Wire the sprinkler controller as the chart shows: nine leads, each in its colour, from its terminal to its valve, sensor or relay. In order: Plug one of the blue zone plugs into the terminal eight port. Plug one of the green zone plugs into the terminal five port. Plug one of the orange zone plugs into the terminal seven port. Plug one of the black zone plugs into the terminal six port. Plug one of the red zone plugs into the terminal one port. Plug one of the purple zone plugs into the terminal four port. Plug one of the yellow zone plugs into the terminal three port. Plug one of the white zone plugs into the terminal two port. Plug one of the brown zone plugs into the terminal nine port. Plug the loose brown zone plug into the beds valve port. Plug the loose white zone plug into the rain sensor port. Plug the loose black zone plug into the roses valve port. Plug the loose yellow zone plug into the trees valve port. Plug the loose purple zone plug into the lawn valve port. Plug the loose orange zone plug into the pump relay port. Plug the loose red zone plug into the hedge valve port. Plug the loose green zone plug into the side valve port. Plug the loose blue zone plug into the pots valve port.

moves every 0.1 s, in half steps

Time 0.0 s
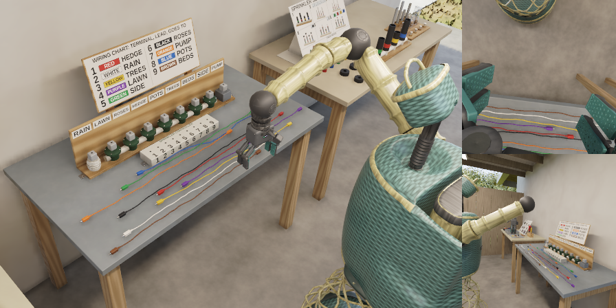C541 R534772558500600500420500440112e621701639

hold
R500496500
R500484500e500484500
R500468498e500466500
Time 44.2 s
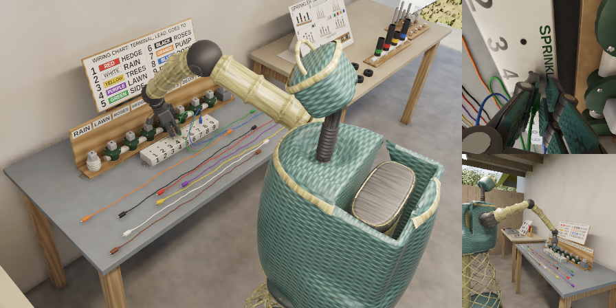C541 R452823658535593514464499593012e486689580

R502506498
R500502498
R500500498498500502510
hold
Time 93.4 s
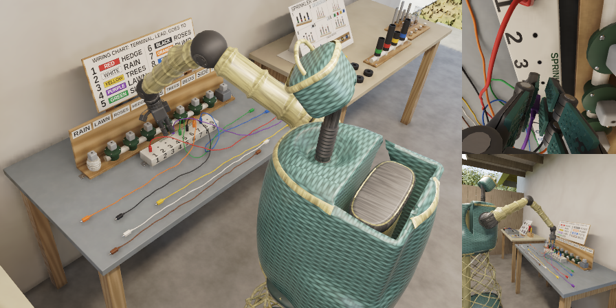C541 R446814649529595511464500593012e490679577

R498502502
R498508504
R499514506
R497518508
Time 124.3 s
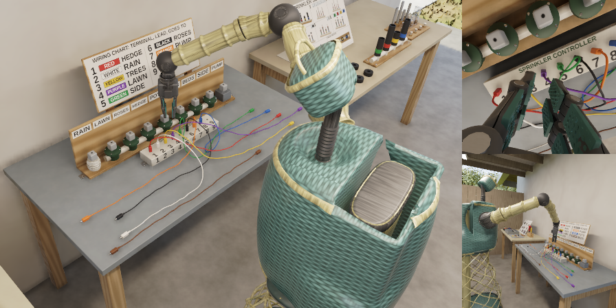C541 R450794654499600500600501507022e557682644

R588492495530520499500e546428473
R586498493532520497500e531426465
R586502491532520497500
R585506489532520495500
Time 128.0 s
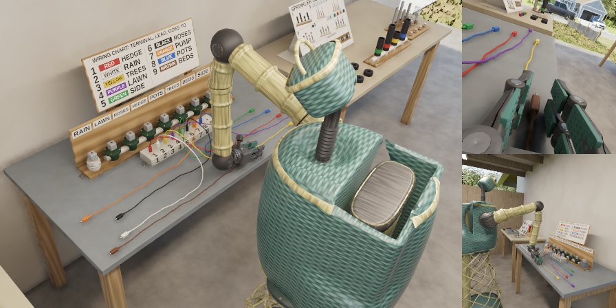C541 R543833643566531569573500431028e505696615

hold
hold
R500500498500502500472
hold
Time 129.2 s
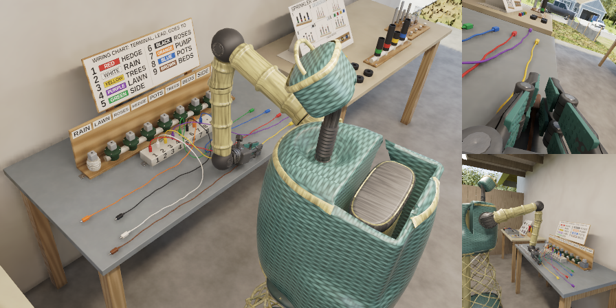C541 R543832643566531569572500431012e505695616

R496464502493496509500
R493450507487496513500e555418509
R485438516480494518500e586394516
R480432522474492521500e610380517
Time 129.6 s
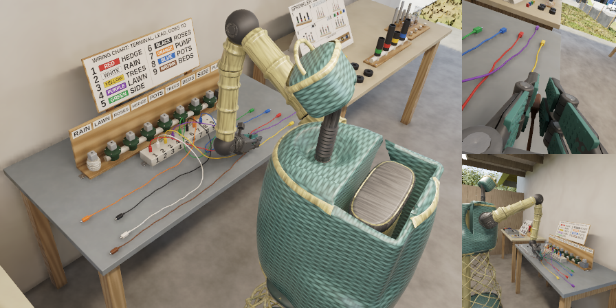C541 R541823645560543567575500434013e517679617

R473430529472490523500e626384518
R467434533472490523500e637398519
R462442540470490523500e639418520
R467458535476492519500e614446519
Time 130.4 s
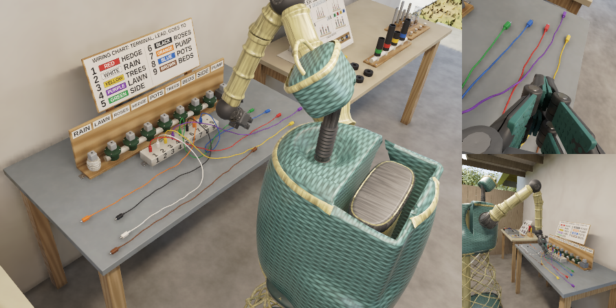C541 R532807654542571557581500441000e552654622

hold
R502502498504500498500
R504506496508500495510
R507512489513502493509
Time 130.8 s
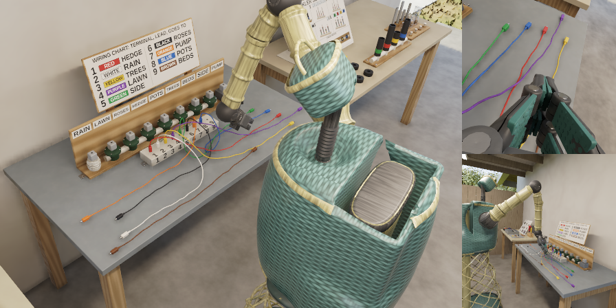C541 R533808654543568559581500441003e549655621

R511518487517504488515
R515522484520504482500
R516526482524504480512e399556478
R518526478526504479500e399566478
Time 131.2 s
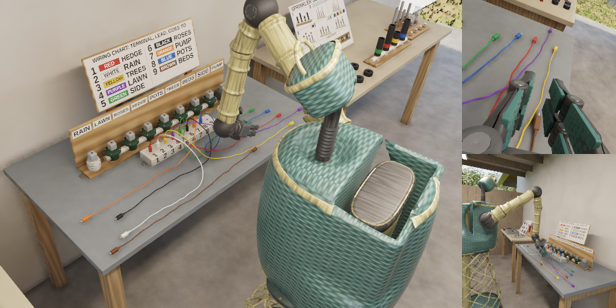C541 R536812651552554567579500439022e531663617

R518528480526504481504e403570476
R514530482522502484500e415572478
R511532485519502484500e430570485
R509536489513502489500
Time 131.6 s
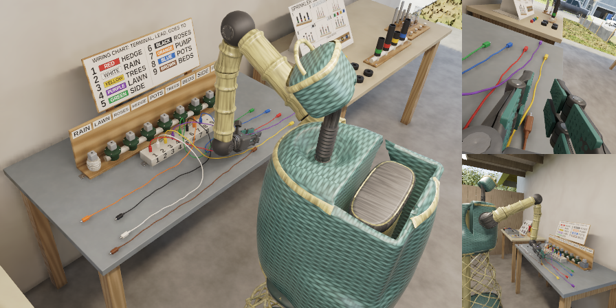C541 R539819647559533573578500437026e513678613

R506540495508502495500
R504540498
R502534498
R500524500e493526507
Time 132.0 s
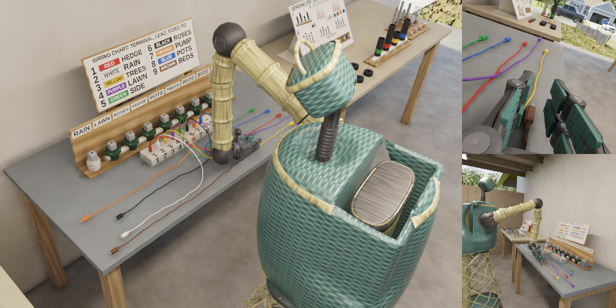C541 R540827647560531574577500436026e506689613

R500516500e499516508
Re500508504
hold
hold
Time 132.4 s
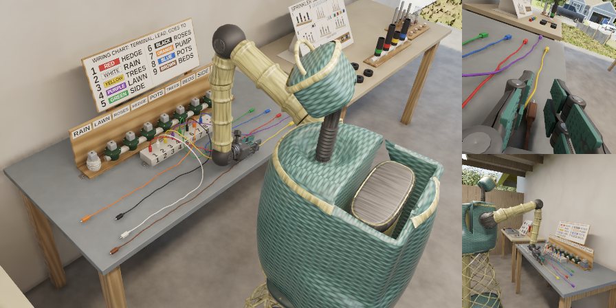C541 R540829647560531573577500436026e506691614

R498502498
R498506498
R500510498
R500512498
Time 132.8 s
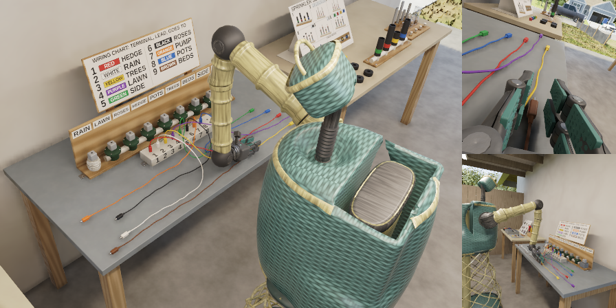C541 R539830647560531573577500436026e506692614

R498512498
R498512500
R500510500
R500506500
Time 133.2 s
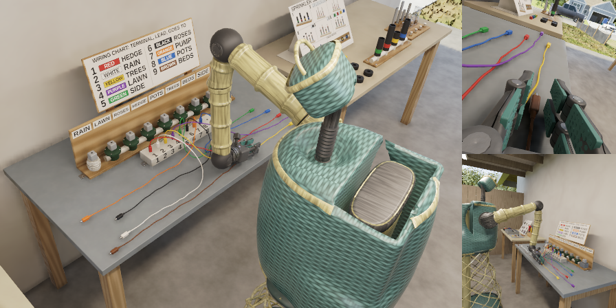C541 R539833647560531573577500436026e504695614

hold
hold
R502500498500500498473
hold
R500500500
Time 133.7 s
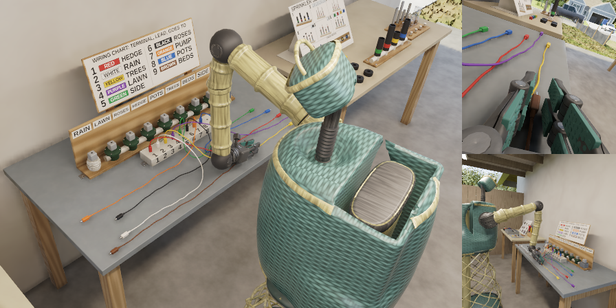C541 R539833647561531573577500436012e504695614

hold
hold
hold
R500492500498500502500e511488507
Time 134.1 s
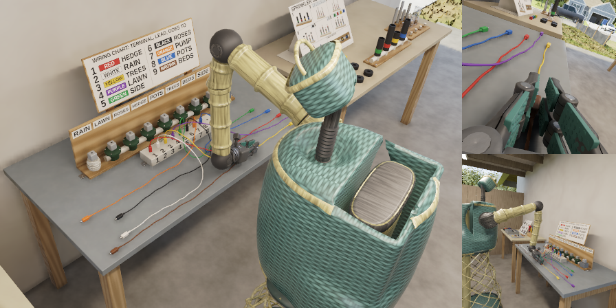C541 R539833647561531573577500436012e504695614

R498482500496500504500e519474506
R496464502493498507500e535446507
R493450507487496511500e553420507
R487438513480494516500e582394514
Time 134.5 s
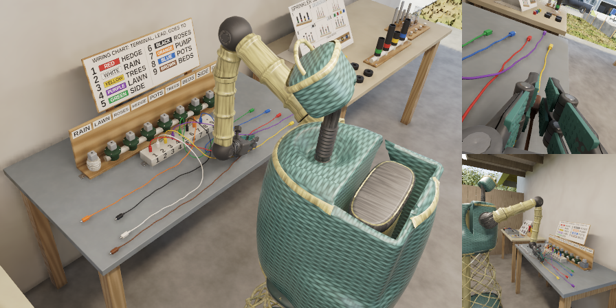C541 R538826647558538572578500438012e511684615

R484432520474494521500e608384517
R477432526470492521500e629386519
R471436531470492521500e637400521
R464442538470492521500e639418522
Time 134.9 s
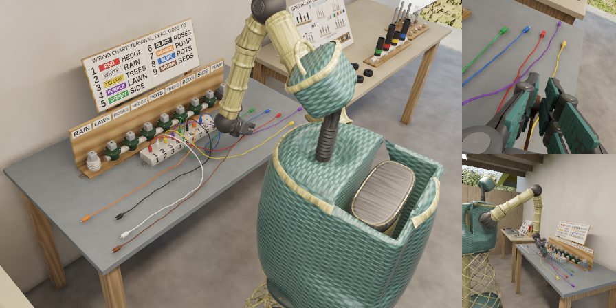C541 R532811654545563563582500443012e537661619

R460448542470490521500e637438524
R456454547468490521500
R454458547468492521500
R451462549468492521500e620496538
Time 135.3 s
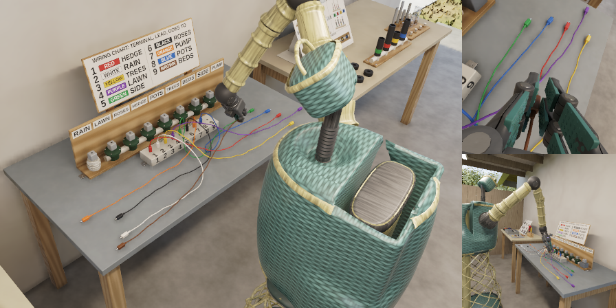C541 R523801664530583548586500448012e565651625

R449470551468490519500e613518547
R449478553468492519500e600536552
R447484556468492519500e586552558
R443490556468492519500e572566561
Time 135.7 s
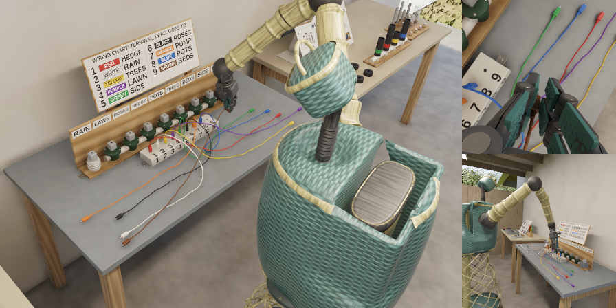C541 R513797674516594530588500453012e586658636

R445500554466490518500e556578561
R445510554466490518500e538588561
R445518554466492518500e524594558
R449528549465492516500e507596554
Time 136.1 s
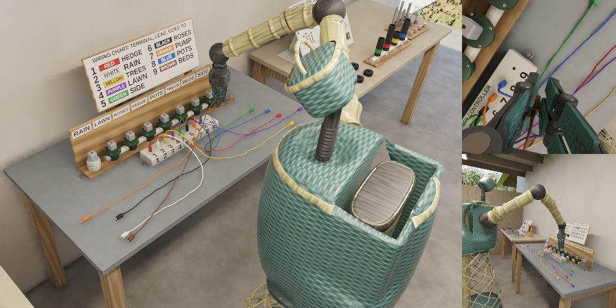C541 R500798687502600503592500460012e595676648

R450536545465492516500e493600549
R454544541467492515500e482598542
R459552536469492513500e474598537
R469552527473494511500e471582527
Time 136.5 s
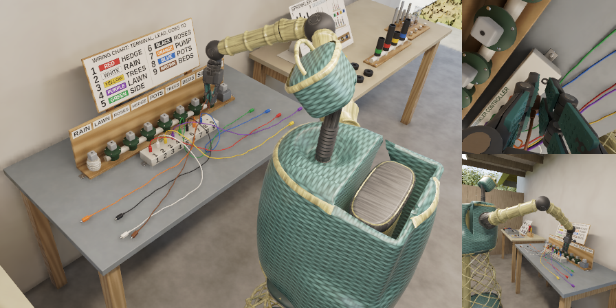C541 R490807696493597478594500466012e591696657

R478548518479496508500
R487536507488498505500
R494522501
R498510496498500500500
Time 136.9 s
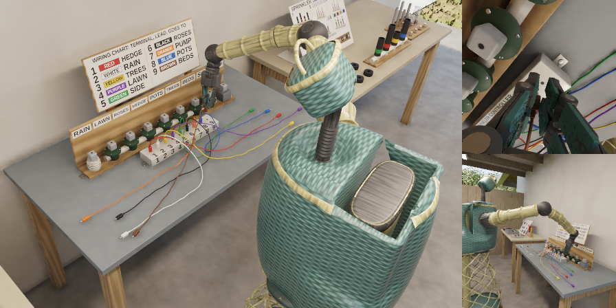C541 R488814698490595471594500467012e587705660

hold
hold
hold
hold
hold
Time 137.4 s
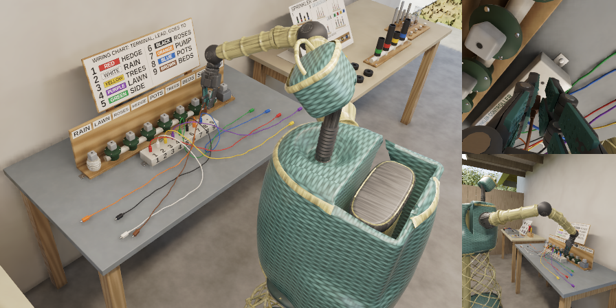C541 R488814698490595470595500467012e586706660

hold
hold
R500502500
R502506498
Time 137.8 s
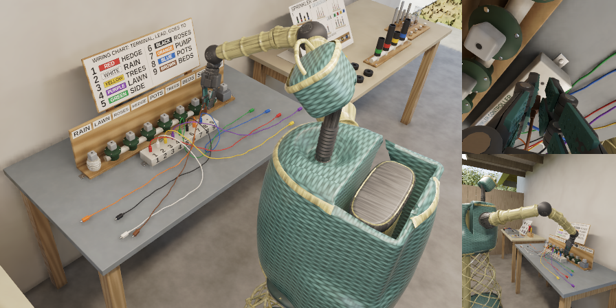C541 R488815698490595470595500467012e586706660

R506512497
R508516497
R506520495
R504522496
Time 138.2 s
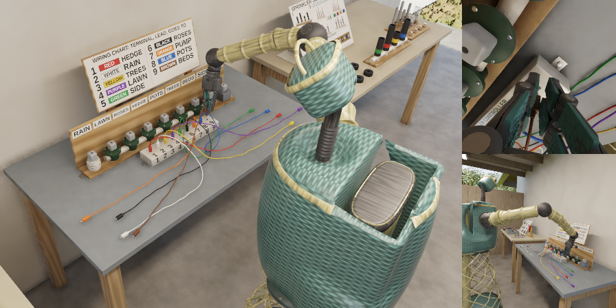C541 R489818698490595470595500467012e586708661

R502522498
R502520498
R500518498
R500518500
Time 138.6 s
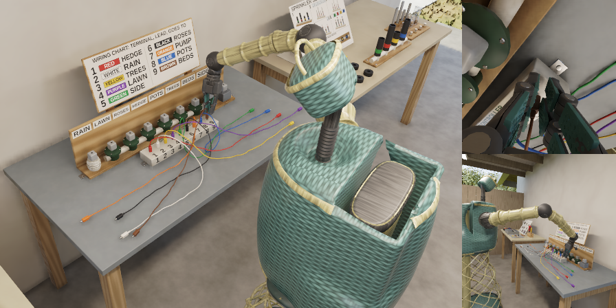C541 R490822698490595470595500467012e585710661

R500520500
R500522500
R500522498
R498518498
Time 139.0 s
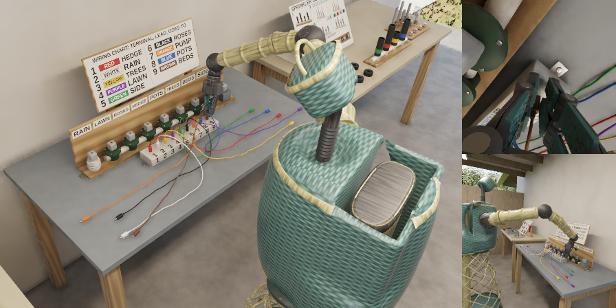C541 R490824698490595469595500468012e585711661

hold
hold
R498510500
R498504500
R498500500
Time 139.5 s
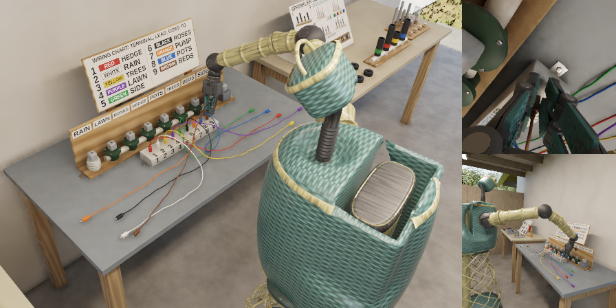C541 R490824698490595469595499468012e585711661

R498498500502500500510
hold
hold
R500498498
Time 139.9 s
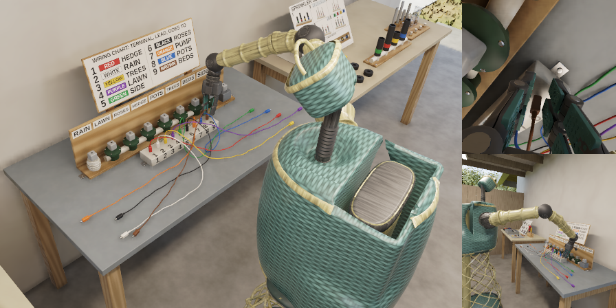C541 R489824698490595470595500468022e585710661

hold
hold
hold
R502488504
R503474508
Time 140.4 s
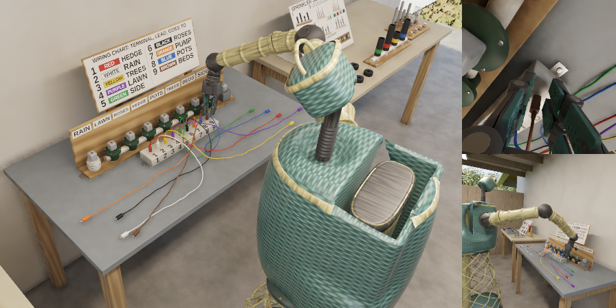C541 R490823698490595470595500468022e585710661

R505450514502502500500
R506430518504506500500e522472496
R503416510506514497500
R498412496510522495500
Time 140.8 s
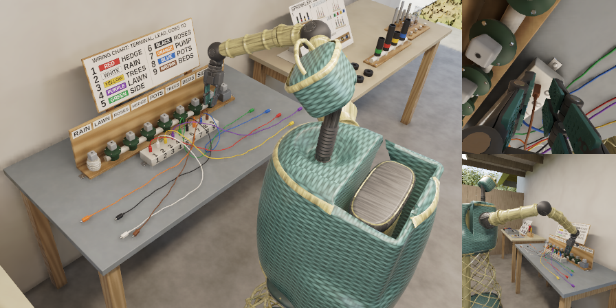C541 R491810701489596473593500463022e590703660

R487420467515534492500
R478434442519544488500
R472450418520550484500
R467466407518552482500e446398447
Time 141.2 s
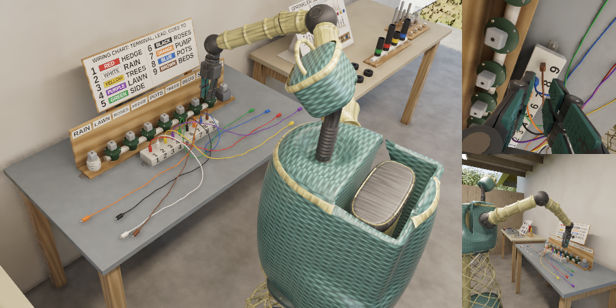C541 R487796690491599489577500436022e589684652

R466480401516554482500e424404439
R466488399516554480503e402410429
R466492397514552479503
R466496397512552477500
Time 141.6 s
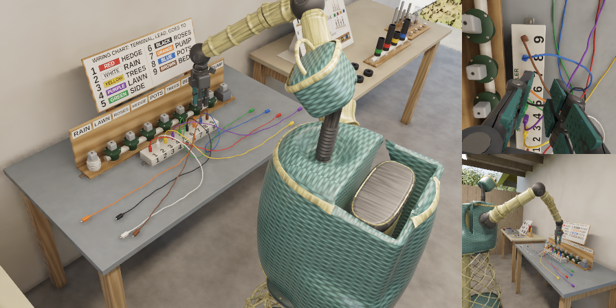C541 R480793669503600502547500411025e570664637

R466500397508554475500
R466504397506554475500
R466506397503552474500e393488430
R463506395499552474500
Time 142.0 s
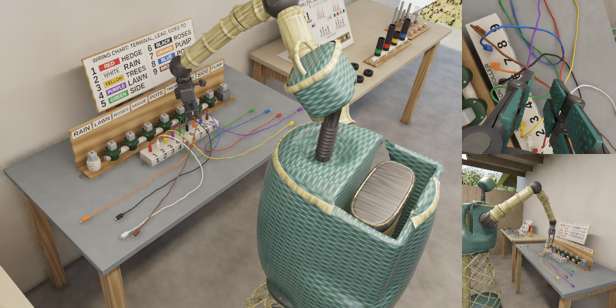C541 R473793647523597503508501400025e544656620

R463508395497554474500
R465510395495554474500
R465512395494554477500
R465514395490554477500e440534478
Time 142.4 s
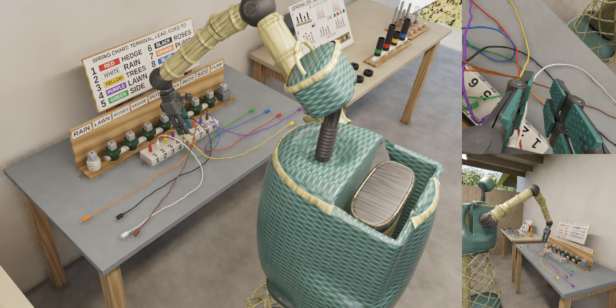C541 R466795627537592491474501404025e526659608

R466514397486552477500e449540491
R464516397484552478500e455542496
R463518395484554480500e464540502
R463518393482554482500e473540509
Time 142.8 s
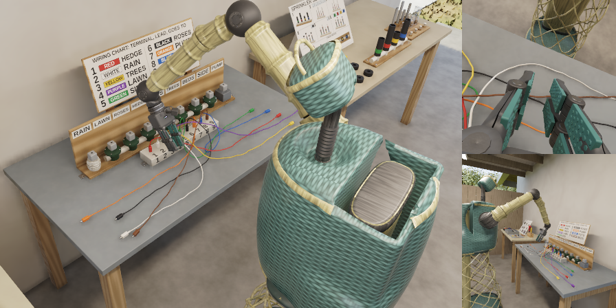C541 R457799602544582464435501424025e516667605

R464518397478554484500e481538516
R464520399477554486500
R462522397475554490500
R462524397475556492500
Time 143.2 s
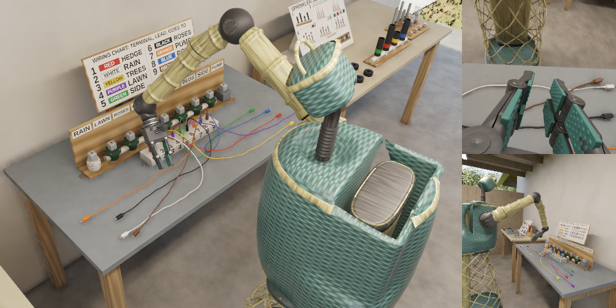C541 R449804580533570437411501455025e511675608

R462524399473556493500
R462528401473556495503
R462530403474556499500
R462532403472556503500
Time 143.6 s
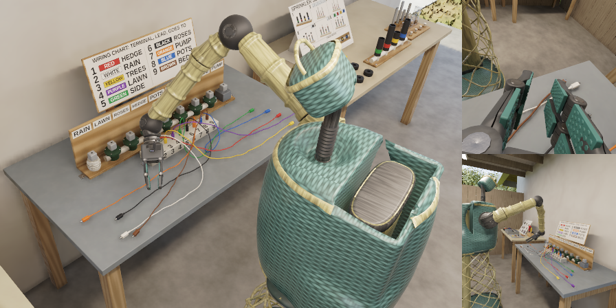C541 R441810558507556417400502493028e512684616

R463536407472556505500
R463540411475556507500
R466544421477552508500
R471548433479546510500e534650575
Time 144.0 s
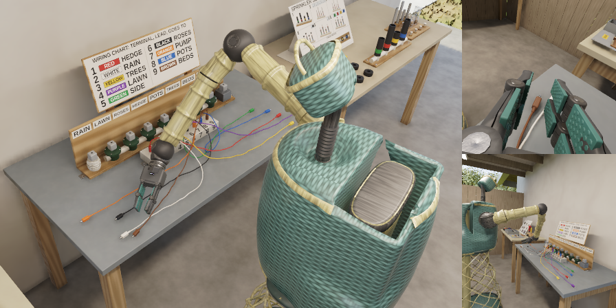C541 R434819538472540412405501530028e517707631

R479546454485536510500e530636555
R485540471491524507500e530616543
R493528487494514505500
R498516498
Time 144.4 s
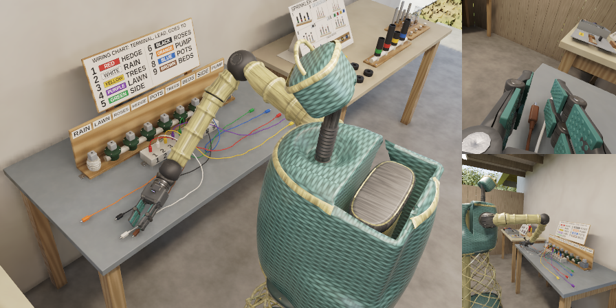C541 R431827530456532416411501547028e521729639

R498506504
hold
hold
hold
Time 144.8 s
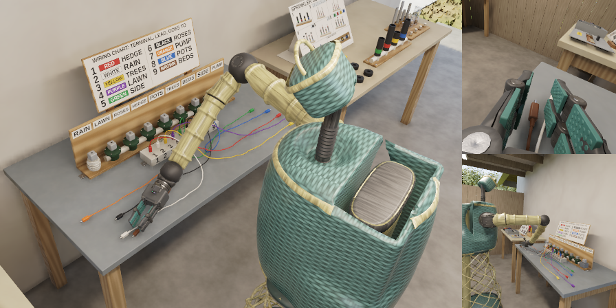C541 R431828530454531416412500548028e522732640

R498502502
R496506502
R496510502500498500500
R498514502
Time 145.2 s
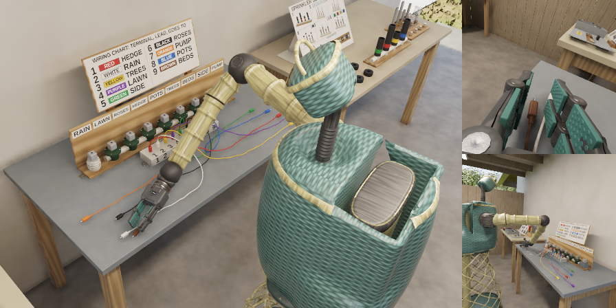C541 R430830530455531416412500548028e521732640

R498516500
R498514500
R500510500
R500508500
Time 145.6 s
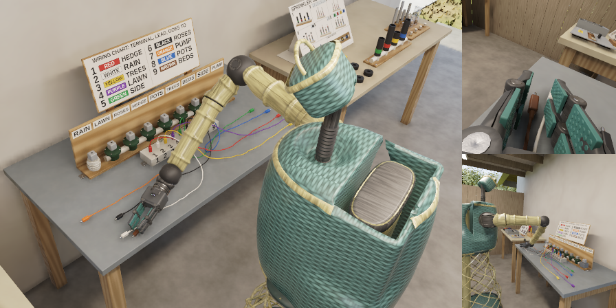C541 R430832531455531416412500547028e520734639

hold
hold
R500502500502498500472
hold
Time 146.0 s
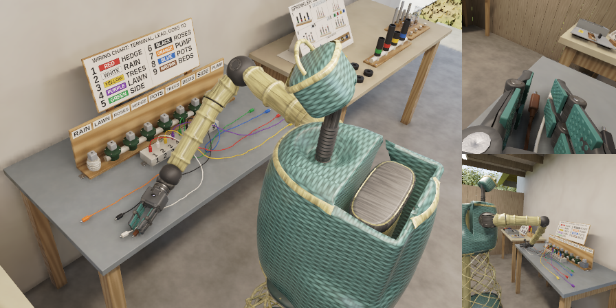C541 R430833531455531416412500547028e520734639

hold
hold
hold
hold
